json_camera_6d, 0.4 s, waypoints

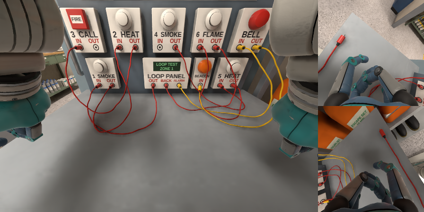R 240 62 167, 60 58 55, -77 61 19, 0, tips 0 24 80, 16 0 124, 0 -5 96, -17 0 123. L -265 49 194, -61 60 51, -77 -60 -21, 0, tips 0 -24 80, 17 0 124, 0 5 96, -17 0 124. Base. Head 0 32. Camera 245, 0 -85 -53
{"right": {"position": [0.240, 0.062, 0.167], "rotation": [0.228, 0.540, -0.810, -0.769, 0.610, 0.191], "gripper": 0.000, "thumb": [0.000, 0.024, 0.080], "index": [0.016, 0.000, 0.124], "middle": [0.000, -0.005, 0.096], "ring": [-0.017, 0.000, 0.123]}, "left": {"position": [-0.265, 0.049, 0.194], "rotation": [-0.185, 0.521, -0.833, -0.771, -0.602, -0.206], "gripper": 0.000, "thumb": [0.000, -0.024, 0.080], "index": [0.017, 0.000, 0.124], "middle": [0.000, 0.005, 0.096], "ring": [-0.017, 0.000, 0.124]}, "base": [0.000, 0.000, 0.000], "head": [0.000, 0.556]}

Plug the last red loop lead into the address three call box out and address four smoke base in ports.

{"right": {"position": [0.302, 0.127, 0.150], "rotation": [0.031, 0.536, -0.843, -0.771, 0.550, 0.322], "gripper": 0.000, "thumb": [0.000, 0.024, 0.084], "index": [0.015, 0.000, 0.124], "middle": [0.000, -0.012, 0.086], "ring": [-0.017, 0.000, 0.124]}, "left": {"position": [-0.254, 0.129, 0.151], "rotation": [0.009, 0.529, -0.849, -0.781, -0.527, -0.336], "gripper": 0.000, "thumb": [0.000, -0.023, 0.084], "index": [0.017, 0.000, 0.123], "middle": [0.000, 0.012, 0.086], "ring": [-0.017, 0.000, 0.124]}, "base": [0.000, 0.000, 0.000], "head": [0.000, 0.555]}
